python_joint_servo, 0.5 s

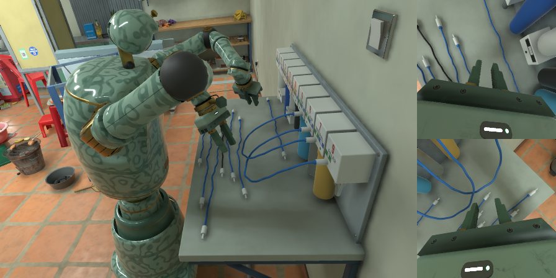R joints 138 23 -112 135 -123 104 -73, 410 -132 199, 42 -28 -86, -54 -84 1, 37. L joints 123 40 -113 115 -141 115 -89, 520 253 160, 27 42 -87, 83 -56 -1, 23. Torso joints 236. Base. Camera 439 -826 664, -11 84 -53, 99 6 -11
right.servo_j([2.415, 0.393, -1.952, 2.359, -2.147, 1.813, -1.269])
right.gripper.move(0.037)
left.servo_j([2.139, 0.690, -1.972, 2.005, -2.469, 2.012, -1.560])
left.gripper.move(0.023)
torso.move(0.236)
base.move(0.000, 0.000, 0.000)

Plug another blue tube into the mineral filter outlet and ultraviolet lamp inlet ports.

right.servo_j([2.199, 0.259, -2.068, 2.373, -2.297, 1.848, -0.877])
left.servo_j([2.026, 0.873, -2.061, 2.029, -2.556, 2.026, -1.313])
